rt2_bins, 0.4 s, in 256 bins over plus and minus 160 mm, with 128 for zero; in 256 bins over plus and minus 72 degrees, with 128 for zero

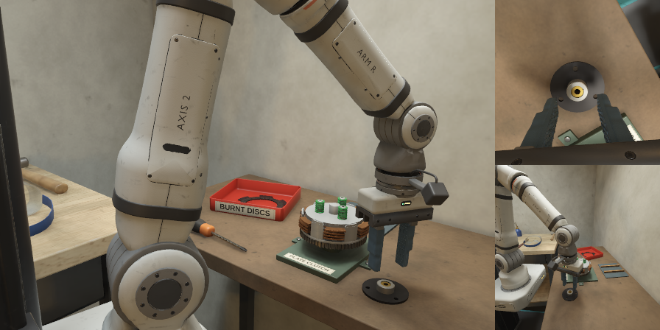R 416 -111 58, 0 0 -100, -94 35 0, 42. Camera -157 -445 384, 61 75 -26, 78 -63 2

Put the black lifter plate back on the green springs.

0 128 128 107 128 128 128 157
